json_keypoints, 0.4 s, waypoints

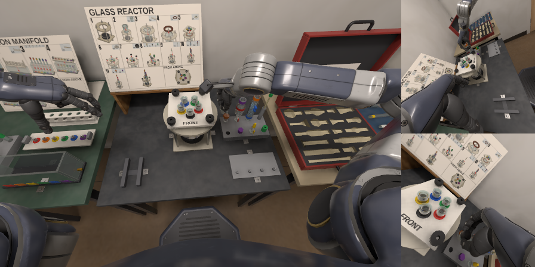R 480 -120 193, 0 0 -100, 100 9 0, 16, tips 15 30 124, 24 60 125, 7 62 125, -9 41 57, -22 41 52. L 368 295 294, 0 0 -100, -44 90 0, 96, tips 15 11 123, 24 -105 124, 6 -105 125, -10 -40 66, -22 -39 59. Base. Camera 102 -6 608, 53 -5 -84, -8 -100 0
{"right": {"points": [479.2, -120.2, 312.8, 461.8, -121.7, 192.7, 497.6, -118.4, 192.9], "thumb": [14.7, 29.9, 124.0], "index": [23.9, 59.9, 125.4], "middle": [6.5, 61.8, 124.8], "ring": [-9.5, 41.1, 56.9], "little": [-21.5, 41.1, 51.9]}, "left": {"points": [368.4, 295.4, 413.8, 343.1, 347.3, 293.6, 393.8, 243.0, 293.9], "thumb": [15.1, 11.3, 123.3], "index": [23.7, -105.1, 124.4], "middle": [6.0, -105.1, 125.5], "ring": [-9.7, -39.8, 65.7], "little": [-21.6, -39.3, 59.3]}, "base": [0.0, 0.0, 0.000]}

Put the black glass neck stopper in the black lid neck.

{"right": {"points": [475.3, -34.5, 368.9, 464.5, -34.8, 248.9, 485.6, -34.2, 248.9], "thumb": [16.8, 45.2, 119.5], "index": [22.3, 51.6, 122.6], "middle": [6.3, 56.4, 122.7], "ring": [-10.0, 41.6, 56.5], "little": [-21.4, 41.5, 51.1]}, "left": {"points": [368.8, 296.2, 413.8, 343.5, 347.9, 293.5, 394.1, 243.5, 294.0], "thumb": [14.7, 11.3, 123.4], "index": [23.6, -105.2, 125.0], "middle": [6.4, -105.1, 125.4], "ring": [-9.9, -40.0, 65.0], "little": [-21.2, -39.0, 59.3]}, "base": [0.0, 0.1, 0.000]}
